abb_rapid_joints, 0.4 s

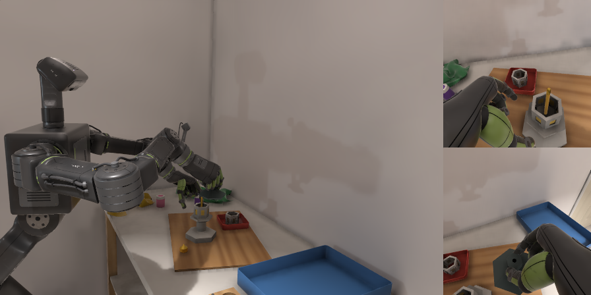R joints 91 44 -80 118 -127 77 -66, 523 -85 245, 23 51 -83, 90 -43 -2, 10, tips 16 31 123, 16 67 125, 6 45 62, -10 43 56, -22 42 50. L joints 74 38 -82 127 33 -95 128, 474 84 127, 27 -37 -89, -81 -58 0, 47, tips 15 -4 124, 15 -89 125, 6 -44 71, -10 -41 62, -21 -39 57. Torso joints 384. Base. Camera 394 -1138 569, 15 97 -18, 99 -14 3
T_ROB_R: MoveAbsJ [91.4,43.7,-79.7,118.2,-126.5,77.4,-66.1], vmax, fine, tool0;
T_ROB_R: g_MoveTo 9.7;
T_ROB_R: Set_thumb [16.2,31.2,123.5];
T_ROB_R: Set_index [16.0,66.7,125.3];
T_ROB_R: Set_middle [6.1,45.3,62.4];
T_ROB_R: Set_ring [-10.0,43.0,55.9];
T_ROB_R: Set_little [-21.9,41.8,50.5];
T_ROB_L: MoveAbsJ [73.5,37.7,-82.4,126.5,32.7,-95.0,128.0], vmax, fine, tool0;
T_ROB_L: g_MoveTo 46.9;
T_ROB_L: Set_thumb [15.2,-4.5,124.3];
T_ROB_L: Set_index [15.0,-88.7,125.3];
T_ROB_L: Set_middle [6.5,-44.0,71.5];
T_ROB_L: Set_ring [-9.9,-41.5,61.6];
T_ROB_L: Set_little [-21.3,-39.4,57.1];
Set_torso [383.7];
Set_base [0.0,0.0,0.0];

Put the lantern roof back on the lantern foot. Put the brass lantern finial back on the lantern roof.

T_ROB_R: MoveAbsJ [92.5,27.8,-81.4,114.9,-130.1,85.8,-56.0], vmax, fine, tool0;
T_ROB_R: g_MoveTo 0.0;
T_ROB_R: Set_thumb [17.4,47.2,117.9];
T_ROB_R: Set_index [18.0,50.7,120.6];
T_ROB_R: Set_middle [6.1,45.3,62.3];
T_ROB_R: Set_ring [-10.2,43.2,55.8];
T_ROB_R: Set_little [-21.5,41.8,50.4];
T_ROB_L: MoveAbsJ [63.5,45.2,-86.7,129.4,15.1,-81.6,136.2], vmax, fine, tool0;
T_ROB_L: g_MoveTo 45.5;
T_ROB_L: Set_thumb [14.9,-5.5,124.3];
T_ROB_L: Set_index [14.8,-89.7,125.3];
T_ROB_L: Set_middle [6.5,-43.7,74.4];
T_ROB_L: Set_ring [-9.9,-41.3,64.3];
T_ROB_L: Set_little [-21.3,-39.5,58.7];
Set_base [0.0,0.1,0.0];
